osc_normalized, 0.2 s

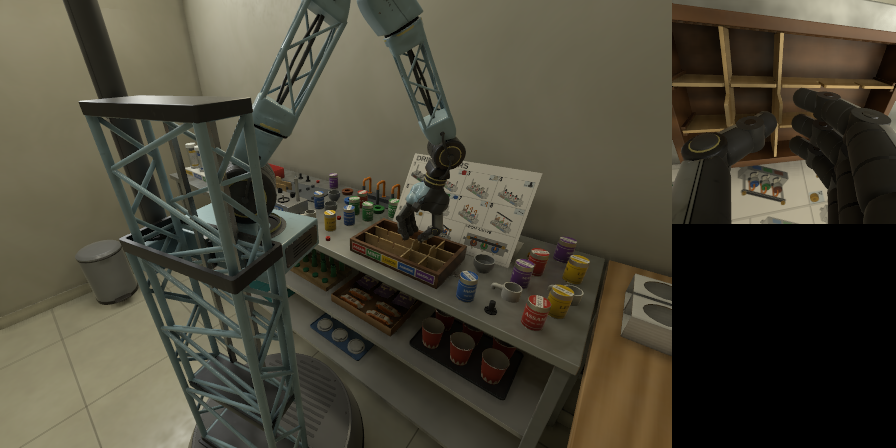R 417 -329 893, 6 20 -98, 22 95 21, 16, tips 0 -20 176, 30 18 178, 0 19 178, -30 18 178. Base. Camera -435 -510 1367, 78 43 -46, 47 -88 -3

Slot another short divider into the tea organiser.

[0.109, 0.177, 0.142, 0.003, 0.003, 0.047, 0.79, 0.000, 0.000, 0.000, 0.000, 0.000, 0.000, 0.000, 0.000, 0.000, 0.000, 0.000, 0.000, 0.000, 0.000, 0.000]
